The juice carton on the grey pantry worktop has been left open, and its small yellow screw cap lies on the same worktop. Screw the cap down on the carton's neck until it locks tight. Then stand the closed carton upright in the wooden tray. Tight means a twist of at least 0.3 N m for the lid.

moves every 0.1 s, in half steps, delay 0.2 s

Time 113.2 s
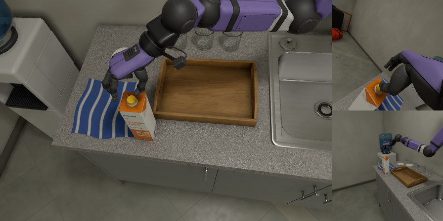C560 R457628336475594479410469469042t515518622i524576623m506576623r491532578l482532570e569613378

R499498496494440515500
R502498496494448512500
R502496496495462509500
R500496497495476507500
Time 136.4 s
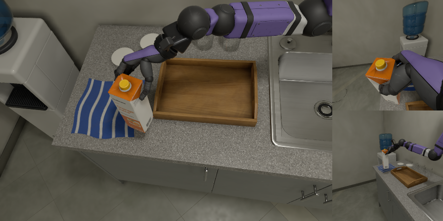C560 R459632340467567434410501545062t513513623i521591622m504589623r487588619l471600599e580618379

hold
R498484501
R500468500
R498444501
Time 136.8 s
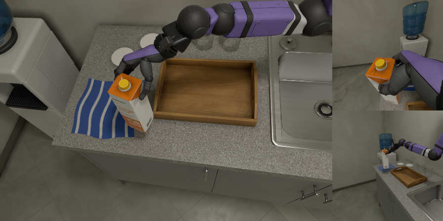C560 R459632340468567433410501544062t514513623i521591622m504589623r487588619l471600599e580618379

R498424501
R498408501t507540486m500484498r501498500
R500402500
R500400500
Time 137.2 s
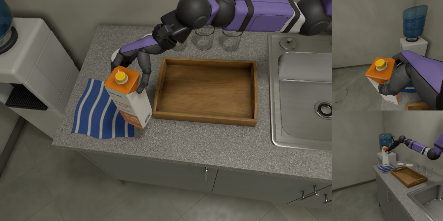C560 R459622340467567433411501545062t514513623i521591622m503589623r487587619l471600599e577617379

R500400500
R500408500
R498418501r501499500
R498440501
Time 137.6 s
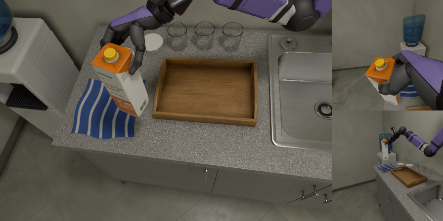C560 R459601340467567433411500545062t515513623i521591622m503589623r487587619l471600599e568612380

R497460500
R499478498
hold
hold
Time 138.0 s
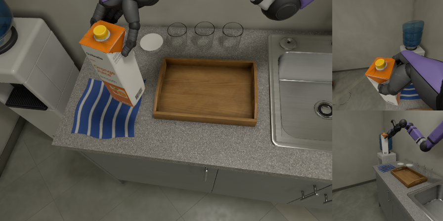C560 R459587340467567434411500545062t516513623i521591622m503589623r488588619l471600599e554603383

hold
hold
Rt504540486i499487501
hold
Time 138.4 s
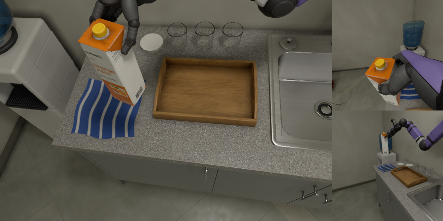C560 R459587340467567433410500545062t516513623i521591622m503589623r488588619l471600599e554603383

R497496500
Rr500497501
hold
Rm502484498r500495500
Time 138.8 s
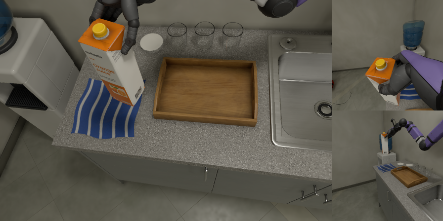C560 R459587340467567433410501545062t514513623i520591622m502589623r488588619l471600599e554603383

Rr501494500
B499500500
Rr501497500 B493501500
B481501500
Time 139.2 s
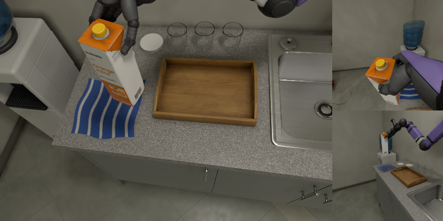C560 R459587340467567433410501544062t514513623i520591622m503589623r487587620l471600599e554603383

B468501500
Rr500495500 B456501500
R499496498 B447502500
B441502500
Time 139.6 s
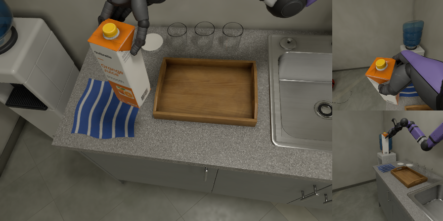C560 R466587339467567433410500544062t514513623i520591622m503589623r487588620l471600599e561603381

Ri501487501r501497500 B438502500
R500496503r501498500 B438502499
B442502499
B449502500
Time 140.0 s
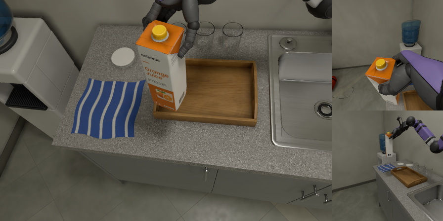C560 R491587335467567433410501544062t514513623i520591622m503589623r487587620l471600599e586603377

B457501500
B468501500
B481501500
Ri500488501r500496500
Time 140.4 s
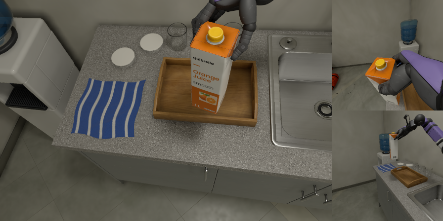C560 R514587331467567433411501545062t514513623i521591622m503589623r487588619l471600599e608603374

hold
hold
Rt506540486m500484498r501498500
hold
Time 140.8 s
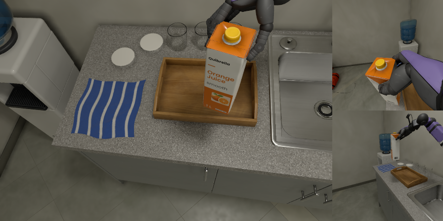C560 R518587330467567433411501545062t514513623i521591622m503589623r487587619l471600599e613603373

hold
R495504509
R491514520
R486526534498498501500
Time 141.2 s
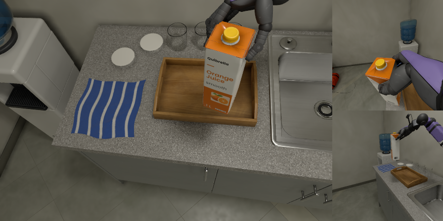C560 R518587330467567433411501545062t515513623i520591622m503589623r487588619l471600599e613603373

R480536545
R472550558498496501500
R469560566497496500500
R466564573497496500500
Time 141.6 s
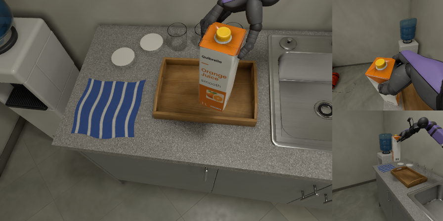C560 R515593337468567433410501544062t515513623i520591622m503589623r487588619l471600599e617606376

R466562573
R466564573498498501500
R468564572498496501500
R468562572498496501500
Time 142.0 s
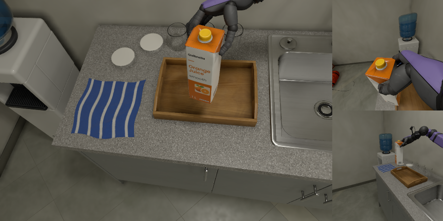C560 R508607352471566431409502540062t515513623i520591622m502589623r487588619l471600599e620607383

R468562572497498500500
R470568568497498500500
R471574559498496501500
R478578543t504540487i500488502m502484499r500497501
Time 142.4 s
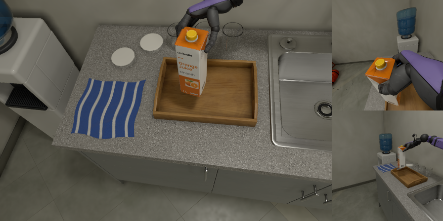C560 R501624369473564428407503537062t515513623i520591622m502589623r487588619l471600599e617604391

R487578526
R495572509t505540486r500495501
R497556503
R497534500
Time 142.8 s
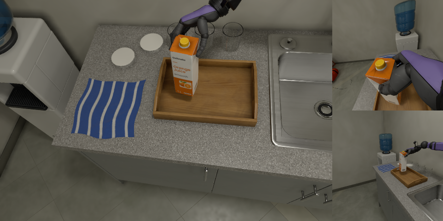C560 R498640377474564428407503536064t513513623i521595622m503589623r487588620l471600599e615601394

R497518500
R498506501
Rt508541486i500487502m501485498
hold
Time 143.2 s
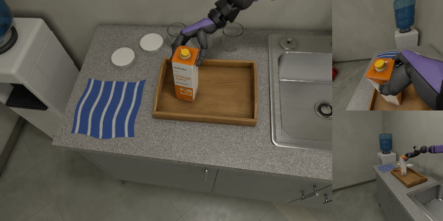C560 R497650377474564428407503536064t513512623i521594622m503588623r487587620l471600599e613600394

hold
hold
hold
R496494501
